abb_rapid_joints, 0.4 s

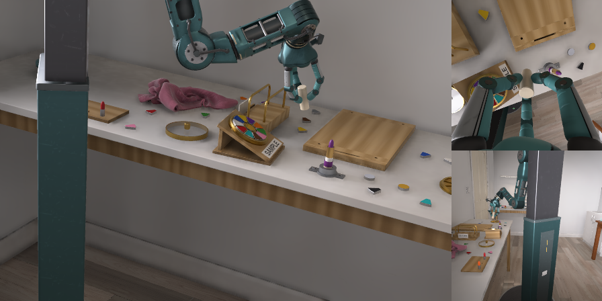R joints 0 10 106 45 -101 93, 480 84 177, 27 7 -96, 11 -99 -4, 17, tips 0 -17 152, 15 9 152, -14 8 152. Torso joints 809. Base. Camera -106 -1676 761, 20 90 -38, 98 -18 9
MoveAbsJ [0.2,10.0,105.8,44.6,-100.8,93.0], vmax, fine, tool0;
g_MoveTo 17.1;
Set_thumb [0.0,-17.3,151.5];
Set_index [15.2,8.8,151.5];
Set_middle [-13.6,7.8,152.2];
Set_torso [809.0];
Set_base [0.0,0.0,0.0];

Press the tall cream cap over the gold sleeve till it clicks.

MoveAbsJ [8.5,26.5,80.6,42.1,-106.5,92.4], vmax, fine, tool0;
g_MoveTo 2.1;
Set_thumb [0.0,-8.3,147.4];
Set_index [3.8,1.8,145.4];
Set_middle [-1.4,0.5,145.0];
Set_base [0.1,0.0,0.0];
